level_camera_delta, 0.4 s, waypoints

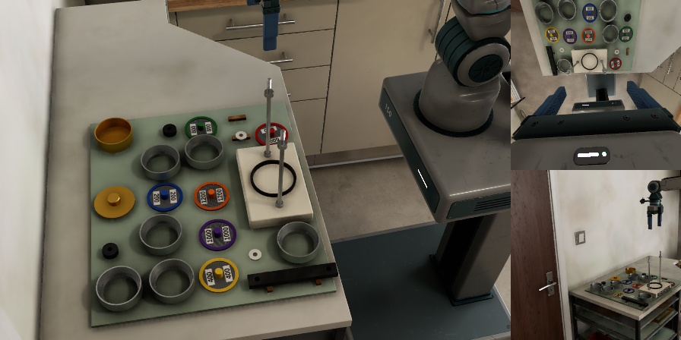R 11 649 869, 0 100 0, -22 0 98, 110. Base. Camera 1059, 0 76 65, 100 0 0

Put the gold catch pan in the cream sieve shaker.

R500500500500500500500 B577499487
